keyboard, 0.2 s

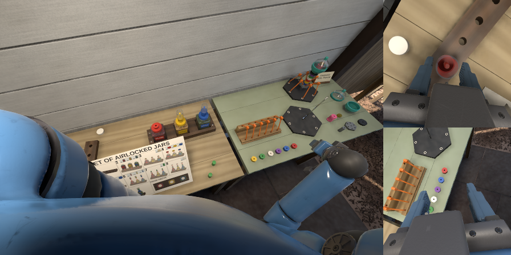R 515 571 235, 46 74 48, 71 1 -70, 68. L -572 801 194, -27 90 34, 78 0 63, 49. Base. Camera 887, 0 86 51, 100 0 0

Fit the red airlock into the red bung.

L> x20
